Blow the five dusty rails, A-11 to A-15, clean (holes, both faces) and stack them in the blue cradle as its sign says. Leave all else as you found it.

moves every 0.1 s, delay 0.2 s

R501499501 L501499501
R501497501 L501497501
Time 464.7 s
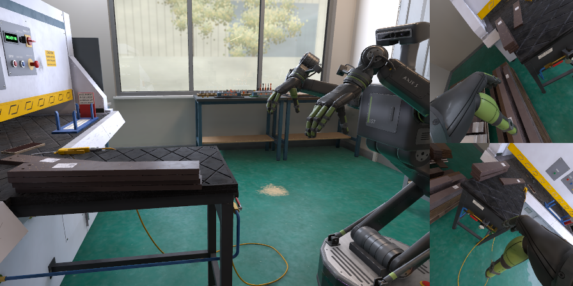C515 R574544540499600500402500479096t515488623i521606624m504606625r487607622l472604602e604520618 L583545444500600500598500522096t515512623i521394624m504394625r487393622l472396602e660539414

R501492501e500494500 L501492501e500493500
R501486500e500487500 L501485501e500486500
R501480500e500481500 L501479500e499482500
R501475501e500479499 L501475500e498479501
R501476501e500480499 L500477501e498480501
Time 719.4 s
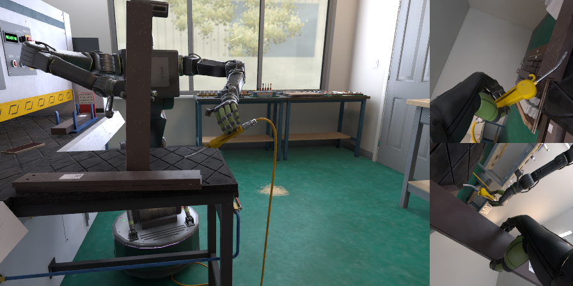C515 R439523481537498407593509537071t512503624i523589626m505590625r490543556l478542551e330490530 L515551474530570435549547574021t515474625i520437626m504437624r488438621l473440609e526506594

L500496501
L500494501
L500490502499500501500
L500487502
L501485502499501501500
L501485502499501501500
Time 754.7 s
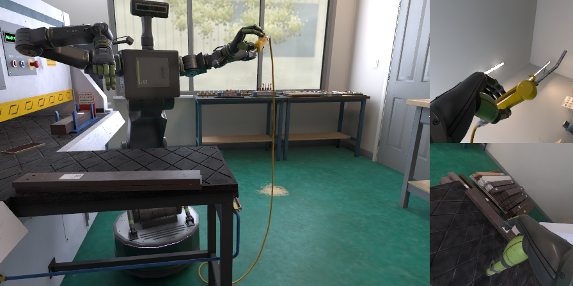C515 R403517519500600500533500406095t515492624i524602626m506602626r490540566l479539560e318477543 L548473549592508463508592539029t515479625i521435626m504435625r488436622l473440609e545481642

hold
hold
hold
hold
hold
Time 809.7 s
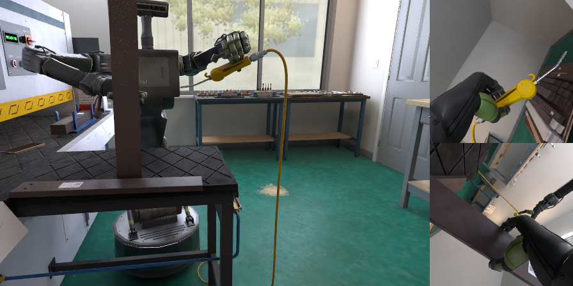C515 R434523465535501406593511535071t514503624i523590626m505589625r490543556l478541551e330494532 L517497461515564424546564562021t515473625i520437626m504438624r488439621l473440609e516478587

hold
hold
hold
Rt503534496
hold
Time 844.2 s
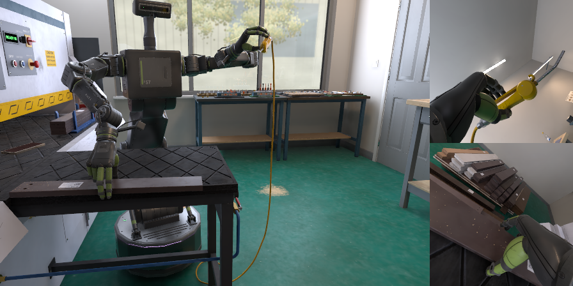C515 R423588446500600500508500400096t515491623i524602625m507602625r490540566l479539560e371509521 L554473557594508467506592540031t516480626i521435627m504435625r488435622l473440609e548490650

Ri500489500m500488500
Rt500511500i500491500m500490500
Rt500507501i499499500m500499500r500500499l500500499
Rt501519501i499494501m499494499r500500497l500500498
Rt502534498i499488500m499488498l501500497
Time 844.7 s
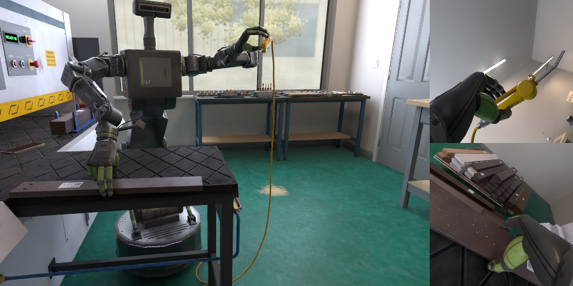C515 R423588446500600500508500400074t515500624i524590626m507590626r490540566l479539560e371509521 L554473557594508467506592540031t516480626i521435627m504435625r488435622l473440609e548490650

R499500500t502537497i499486500m499486498r500500497
Rt502538495i499482499m500483497r500500497l501501497
Rm500482497r500500497 Lt498486497
Rr500500497l500500498
Rr500500497l500500498
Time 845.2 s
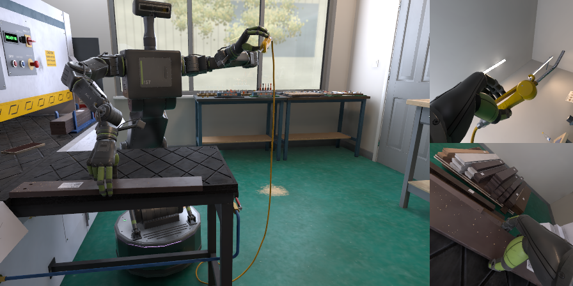C515 R423588446501600501508501400071t515503625i523589626m506589625r490540561l479540555e371509521 L554473557594508467506592540031t515480626i521435627m504435625r488435622l473440609e548490650

Rl500500498
Rr500501497l500501498
Lt499483497i500507498m500503499
Lt500472493i499512496m500506498r500502499
Rr499501499l500501499 Lt502462488i499517494m500509497r500504499
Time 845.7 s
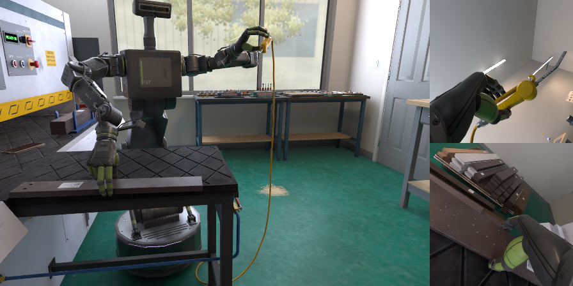C515 R423588446501600501508501400071t515503625i524589626m506589625r491541558l479540552e371509521 L554473557594508467506592540030t515480625i521435626m504435625r488435622l473440609e548490650

Lt504461486i499518493m500509496r500505499
Lt507466487i499517494m500510496r500505498l500501500
Rr500501499l500501499 Lr501506498
Lt508466487
hold
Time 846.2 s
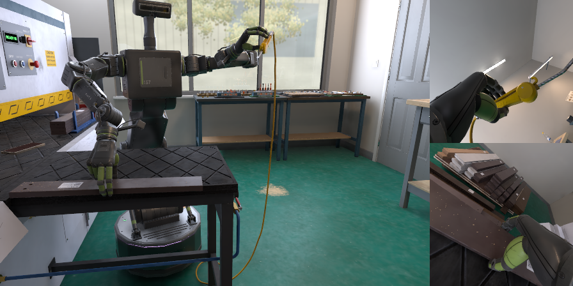C515 R423588446500600501508501400071t515503625i524589626m506589625r490542557l478541551e371509521 L554473557594508467506592540021t512473624i520438626m503437625r488436621l473441609e548490650

hold
hold
hold
hold
hold
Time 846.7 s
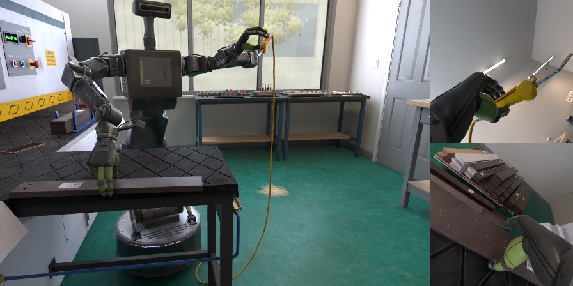C515 R423588446500600501508501400071t515503625i524589626m506589625r490542556l478542551e371509521 L554473557594508467506592540021t513474625i520437626m503437624r488437621l473441609e548490650

hold
hold
R498494500 L496498499500501501500
R498487500498499501500 L494498499500502502500
R497474499497498503500 L488496498500504503500
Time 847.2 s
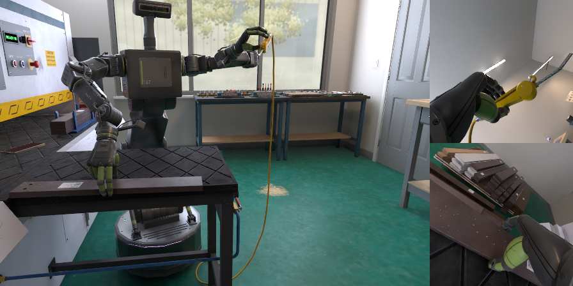C515 R423588446500600501508501400071t515503625i524589626m506589625r490542556l478542551e371509521 L554473557594509467505591540021t513474625i520437626m503437624r488437621l473441609e548490650

R496464500495497506500 L482494497500507505500
R494456501493495509500 L476493495501510508500
R492454501491494511500e493472500 L472493493502512510500t507466487i500518493r500503499e501497496
R492455501490493513500e495472501 L470493491502513511500e498490492
R493459502490493514500e496476502 L469494490501514512500e498488493
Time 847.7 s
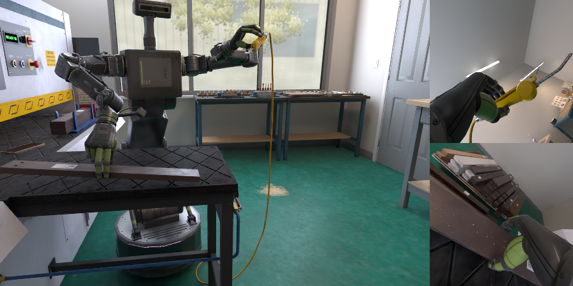C515 R420570445488599490516492402071t515503625i524589626m506589625r490542556l478542551e366498521 L544471554586520454501591542021t513474625i520437626m503437624r488437621l473441609e548489649

R496460504490492514500e497478502 L468493490501514512500
R498461507490492514500e499479502 L468494491502514512500
R500462509490492514500e500479503 L467493491502515512500
R501464510490493514500e500486502 L468493491502515512500
R504465512490493514500e499491502 L469493490501514512500
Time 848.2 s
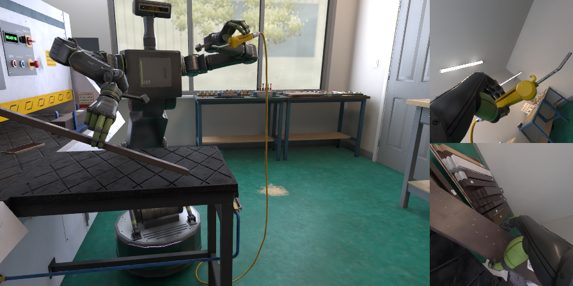C515 R417549447466588468533480408071t515503625i524589626m507589625r490542556l478542551e363485522 L527470547565540435493588546021t514474625i520437626m503437624r488437621l473441609e547483645

R506465514490493514500 L469493490501513512500
R507468516490492514500 L470493490502513512500
R508468518490492514500 L472493491502513511500
R510471520490493515500 L472494492501513511500
R511474522490493515500t500537495m499483498r500501500e507493501 L474494492501512511500
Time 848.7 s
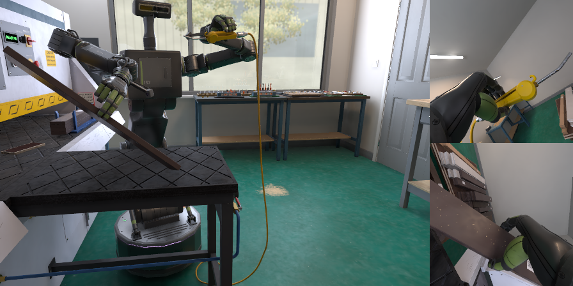C515 R420532453450569447551474418071t516503625i524589626m507589625r490542556l478542551e363478524 L510468540536554424486584553021t514474625i520437626m503437624r488437621l473441609e546480640

R512477524490492514500 L475494492501512510500
R513478525490492514500 L476495492501511509500
R514480527489493514500 L477496493501510509500t508466487e497497491
R514484529489493514500e514495501 L480496494501508508500
R514488531490492515500e512502499 L484495495501507507500
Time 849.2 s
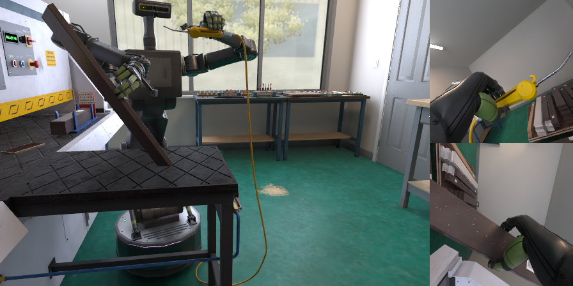C515 R427519465444542429569476431071t516503625i524589626m506589625r490543556l478542551e367473525 L496466535508560420484580558021t514474625i520437626m503437624r488437621l473441609e545479636

R514490532490492515500e516500500 L485496495500507506500
R514493533490493514500t499537495i499483499e521495502 L487497496500505504500
R514496534489493514500e526492504 L490497498500504503500
R514499536489492514500 L493497500
R513502536490493514500 L496498501500501502500
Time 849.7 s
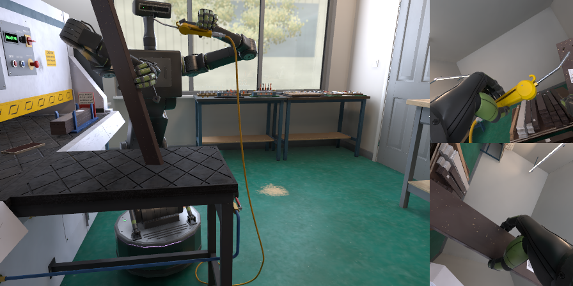C515 R436514482448512416583485446071t516503625i524589626m507589625r490543556l478542551e377471526 L489465532494561421483577561021t514474625i520437626m503437624r488438621l473441609e544478633

R511506533491494513500t498536495 L497498501
R509509528492495511500
R506512519495496507500
R502515511497498504500e517509501
R499515505t499535496e512509500
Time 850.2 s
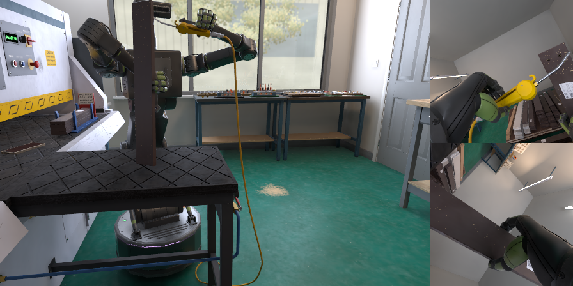C515 R443518497458488410591496458071t515503625i524589626m507589625r490543556l478542551e391472527 L488465532492561421482577561021t514474625i520437626m503437624r488438621l473441609e544478632

R499513502
R498509500500500500500
R498507501e498510496
Rt503534496
R498505499 Lm501509496r499502500
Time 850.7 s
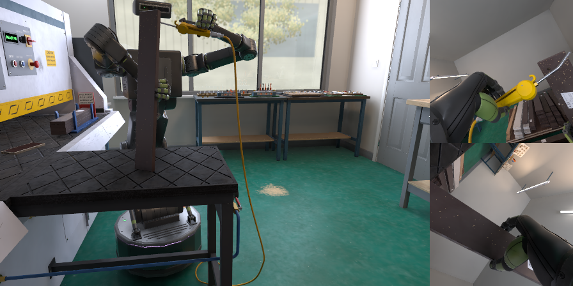C515 R444523499458485410591496458071t511503625i523589626m505590625r490543556l478542551e394477527 L488465533492561421483577561021t514474625i520437626m503437624r488438621l473441609e544478632

Rt506535496
hold
L498498500
Lr500503499
Rt507535496i500484499m501484498
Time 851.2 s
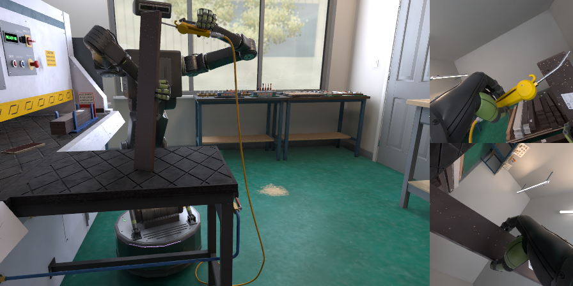C515 R444523499458485410591496458071t510503624i523589626m505589625r490543556l478542551e394478526 L488465533492561421483577561021t514474625i520437626m504437624r487438621l473441609e544479632

hold
hold
Rt508534496i499484500
L498498501500499500500
Rt508533497i499485500 L498499503501497499500
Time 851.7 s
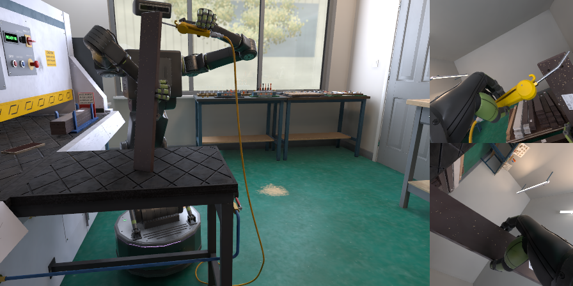C515 R444523499458485410591496458071t511503624i523589625m506589625r490543556l478542551e394478526 L488465533492561421483577561021t514474625i520437626m504438624r487438621l473441609e544478632

L498499505502494499500
L498500508504490498500
Rt508533497 L498500511505487497500
L497500513506484497500
R497504500 L498501514506482497500
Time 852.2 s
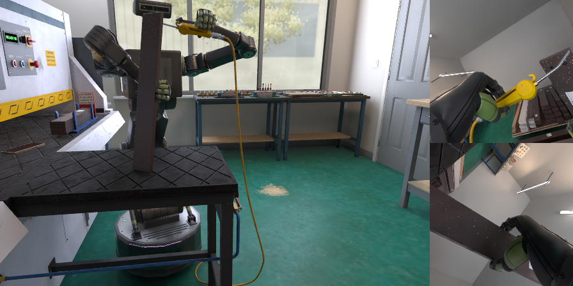C515 R444523498458485410591497458071t512503624i523589626m506590625r490543556l478542551e394478526 L489466536504565424476575562021t514474625i520437626m504438624r487438621l473441609e542474630

L498502514506482497500
Rt509533496i499484499m500484498 L499501514506482497500e482474487
L500501513507482497500
R498505500 L500500512506483497500
L499501510505485497500e481475493
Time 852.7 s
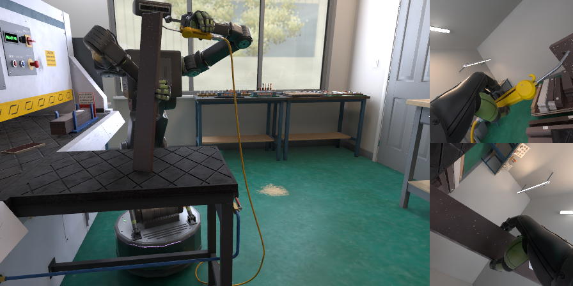C515 R444523498458485410591497458071t512503624i523589626m505590625r490543556l478542551e394478526 L490467544530572437460569560021t515474625i520437626m504438624r487438621l473441609e534462623

Rt510531498i499485500m500485499 L499500507503490498500e484477500
Rt510529498i499486500m500486499 L499499505502494499500e490484503
Rt510527498 Le494492502
Rm501485498 L499499501501498500500
Rt508529498 L499498500500499500500
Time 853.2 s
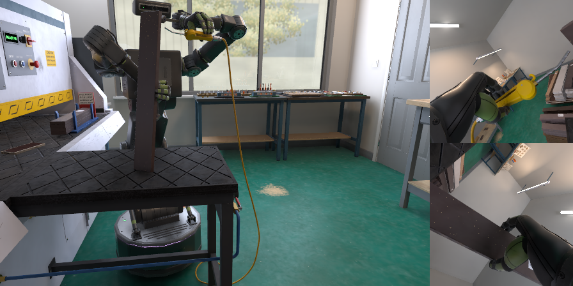C515 R444523498458485410591497458071t513504624i522590626m504590626r490543556l478542551e394478526 L491468548541574446453568557021t515474625i520437626m504438624r487438621l473441609e528453622

hold
hold
Lt506466487i501517494r501503499
Rt508530498i500484500m501484498 L496499501
Rt508531497m501483498 L492499502e494493500
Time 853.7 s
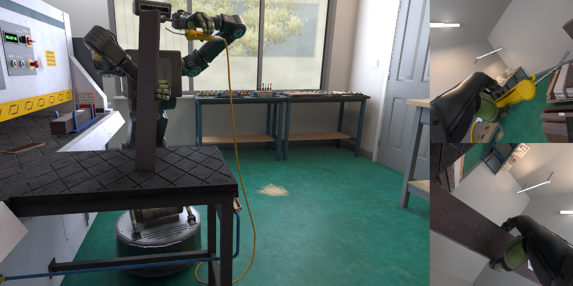C515 R444523498458485410591497458071t514504625i522590626m505590626r490543556l478542551e394478526 L491468548541574447453568557021t515474625i520437626m504438624r487438621l473441609e527453622

Rt508533496i500483499m501482497 L487498503e489486502
Rt508536495i500482499 L483498505e485482503
Rm500481497 L483498506e485483503
Rm500482497 L486498504e487487502
Rt507533496i500483499 L491498502e491491501
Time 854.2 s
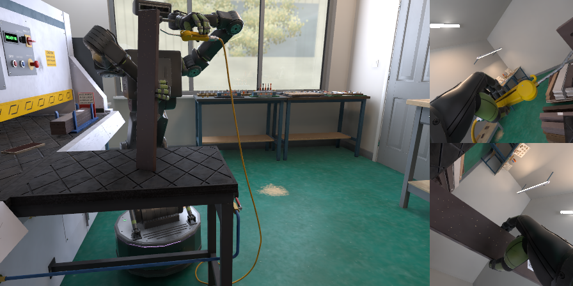C515 R444523498458485410591497458071t513504625i522590625m505590626r490543556l478542551e394478526 L485468550541574446453568557021t515474625i522438626m504438624r488438621l473441609e522446623

hold
Rt507531497i501484500m501483498
Rt507530497i501485500m501484498
Rt508529498m501485498
hold
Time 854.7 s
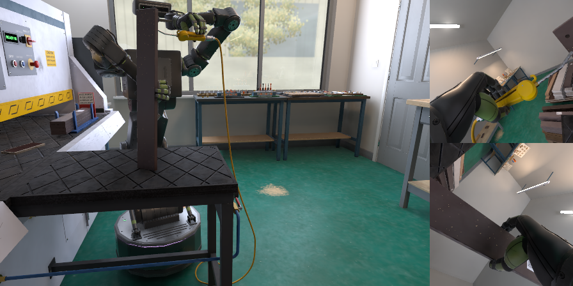C515 R444523498458485410591497458071t513504625i522590625m505590626r490543556l478542551e394478526 L483468550541574447453568557021t515474625i522438626m504438624r488438621l473441609e520444623

hold
R498505502 L498499500500501500500e499498504
Rt508531497i500484500m501483498 L498501498499504501500e503500507
Rt508533496i500483499m501483497 L497503496498508502500
L497505494498511502500
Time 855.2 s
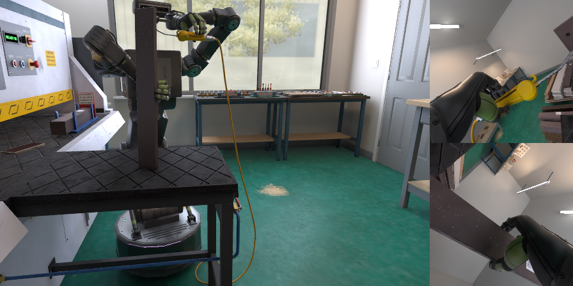C515 R443524498458485410591497458071t513504625i522590625m505590626r490543556l478542551e394478526 L483468550540574445454568558021t515474625i522438626m504438624r488438621l473441609e521444625

L498506492498513502500
L497506493498511502500
Rt507531497i500485500m500485498 L497503495498507501500
Rt507529498i500486500m500486498 L497501497499504501500e507509499
Rt507528498i500487500
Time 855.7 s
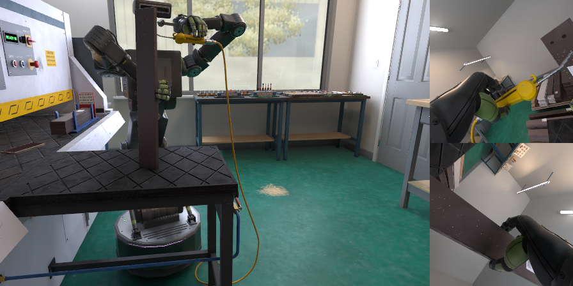C515 R444523498458485410591497458071t513503624i522589625m505590626r490543556l478542551e394478526 L482472546526572436464569563021t515474625i522438626m504438624r488438621l473441609e528451628

Rt507527498m501487498
Ri500487500
Rt507526498
hold
hold
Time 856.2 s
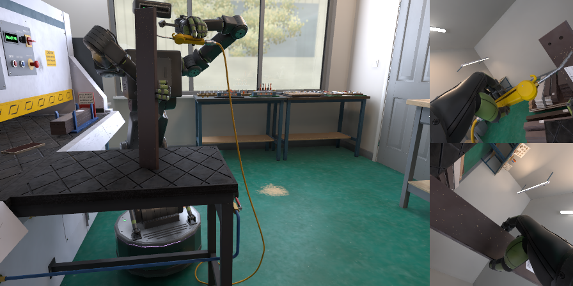C515 R444524498458485410591497458071t513503624i522589625m505590625r490543556l478542551e394478526 L482472546525573436464568564021t515474625i522438626m504438624r488438621l473441609e529452627

hold
Lt507465487i498517494r501504499
hold
hold
Rt508525499i500488500m500487499
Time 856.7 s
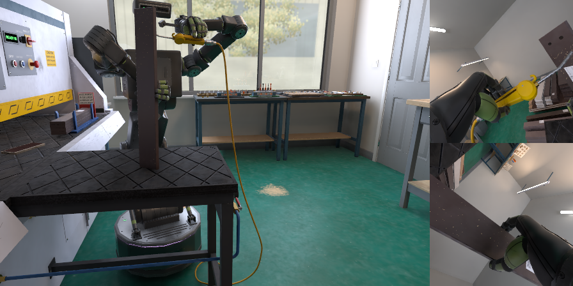C515 R444524498458485410591497458071t513503624i522589625m505590625r490543556l478542551e394478526 L482472546525573436464568564021t515474625i521437626m504438624r488438621l473441609e529452627

hold
hold
Ri500487500
Rt507527498
hold
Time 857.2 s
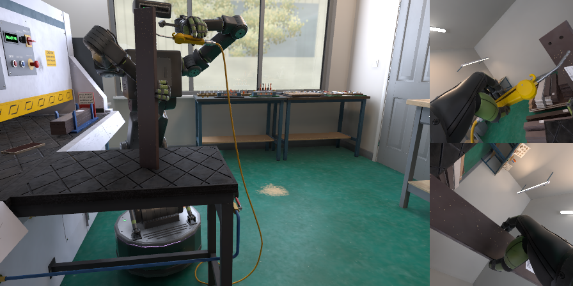C515 R444524498458485410591497458071t514503624i522589625m505590626r490543556l478542551e394478526 L482472546525573436464568564021t515474625i521437626m504438624r488438621l473441609e529452627

hold
hold
hold
hold
hold
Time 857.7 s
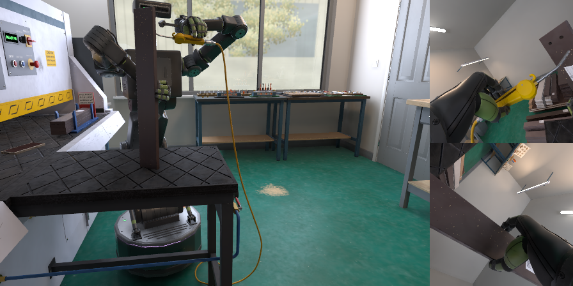C515 R444524498458485410591497458071t514503624i522589625m505590626r490543556l478542551e394478526 L482472546525573436464568564021t515474625i521437626m504438624r488438621l473441609e529452627

hold
hold
hold
hold
hold
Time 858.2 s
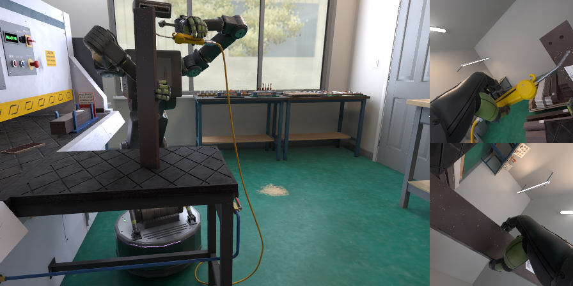C515 R444524498458485410591497458071t514503624i522589625m505590626r490543556l478542551e394478526 L482472546525573436464568564021t515474625i521437626m504438624r488438621l473441609e529452627

hold
hold
hold
hold
hold
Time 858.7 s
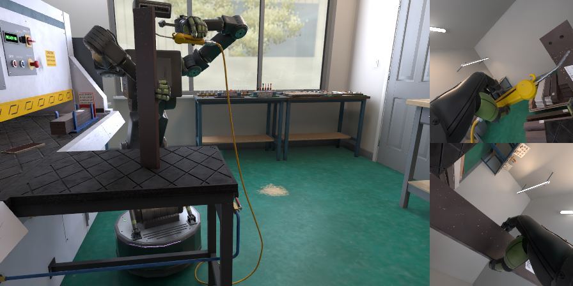C515 R444524498458485410591497458071t514503624i522589625m505590626r490543556l478542551e394478526 L482472546525573436464568564021t515474625i521437626m504438624r488438621l473441609e529452627

hold
hold
hold
hold
hold
